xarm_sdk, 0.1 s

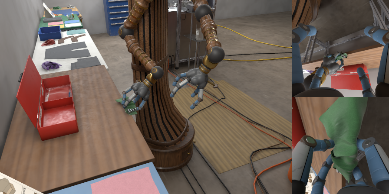R -7 -553 857, -49 -54 -69, 85 -12 -51, 42, tips 0 -32 177, 28 1 176, 1 29 177, -31 -2 178. L 331 -480 983, -50 -14 -86, 78 -51 -37, 160, tips 0 89 179, 90 0 179, 0 -90 179, -90 0 179. Base. Camera 654 -1505 1599, -42 75 -51, 88 47 -3
right.set_servo_cartesian([-7.2, -553.4, 856.6, -143.5, 31.1, 102.8])
right.set_gripper_position(181)
right.move_thumb(0.0, -32.3, 177.5)
right.move_index(28.3, 1.3, 176.5)
right.move_middle(1.2, 28.8, 176.6)
right.move_ring(-30.8, -2.2, 177.5)
left.set_servo_cartesian([331.1, -480.0, 983.0, -156.9, 21.4, 65.6])
left.set_gripper_position(695)
left.move_thumb(0.0, 89.4, 178.5)
left.move_index(89.6, 0.1, 178.9)
left.move_middle(0.0, -89.9, 178.7)
left.move_ring(-90.1, 0.0, 179.1)
base.move(0.0, 0.0, 0.0)

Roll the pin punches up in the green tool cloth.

right.set_servo_cartesian([-6.4, -552.9, 857.3, -140.0, 33.0, 104.6])
right.set_gripper_position(110)
right.move_thumb(0.0, -28.5, 176.6)
right.move_index(24.3, 0.3, 174.5)
right.move_middle(0.2, 23.8, 174.6)
right.move_ring(-23.8, -0.2, 174.5)
left.set_servo_cartesian([330.9, -480.0, 983.0, -156.9, 21.4, 65.6])
left.set_gripper_position(694)
left.move_thumb(0.0, 89.6, 178.5)
left.move_index(90.2, 0.1, 178.4)
left.move_middle(0.0, -89.4, 178.5)
left.move_ring(-90.2, 0.0, 178.5)
base.move(-0.1, -0.1, 0.0)
